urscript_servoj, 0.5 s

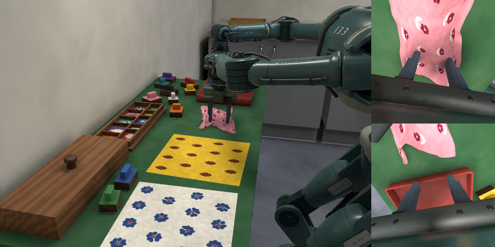R joints 79 56 -80 97 -96 91 -50, 476 -296 77, 0 0 -100, 100 1 0, 55. L joints 81 -9 -95 65 83 -83 -15, 443 -120 13, -1 0 -100, -100 0 1, 51. Torso joints 315. Base. Camera 279 1020 490, 22 -89 -40, -97 -24 0
servoj([1.3791, 0.9823, -1.3971, 1.6979, -1.6715, 1.5951, -0.8729]) # right
rq_move(127) # right
servoj([1.4087, -0.1535, -1.6586, 1.1419, 1.4572, -1.4494, -0.2591]) # left
rq_move(137) # left
set_torso([0.315])
set_base([0.000, 0.000, 0.0000])

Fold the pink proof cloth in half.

servoj([1.3789, 0.9799, -1.3973, 1.6921, -1.6708, 1.5953, -0.8763]) # right
servoj([1.3969, -0.1564, -1.6628, 1.1205, 1.4546, -1.4392, -0.2767]) # left
rq_move(126) # left
set_base([0.000, 0.000, -0.0001])
